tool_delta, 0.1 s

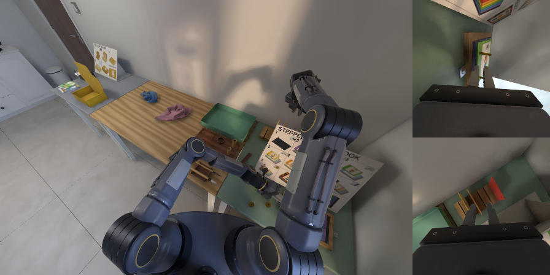R 486 478 579, 44 88 19, 51 -7 -86, 24. L 382 717 190, 79 31 -53, 27 -95 -17, 9. Base. Head 4 50. Camera 1518, 0 77 64, 100 0 0

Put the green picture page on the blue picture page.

R505447540525506469500 L500507482502500500501 B500500500
